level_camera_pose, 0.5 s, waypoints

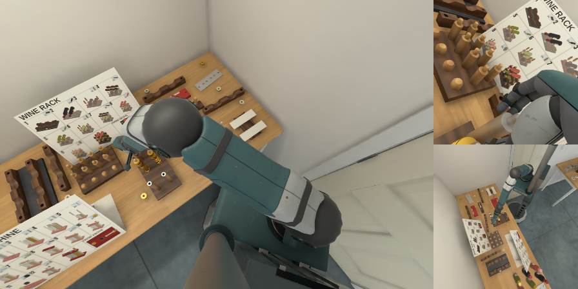R -367 783 273, 0 100 0, -89 0 45, 39, tips 15 20 125, 24 74 125, 6 74 125. Base. Head 18 69. Camera 924, 0 93 36, 100 0 0
R408696318500600500411500545039t500500500i500500500m500500500 B500500500 E500500

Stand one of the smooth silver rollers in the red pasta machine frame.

R408696318500600500411500545020t500510500i500490500m500490500 E499500
